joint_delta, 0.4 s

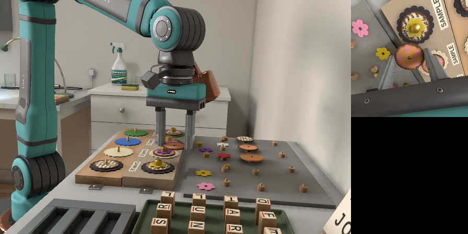R joints 20 0 109 0 70 -110, 611 -204 70, 0 0 -100, -100 0 0, 49. Camera 847 -838 264, -34 92 -21, 93 36 3

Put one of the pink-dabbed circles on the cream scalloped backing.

R529394612499498472497
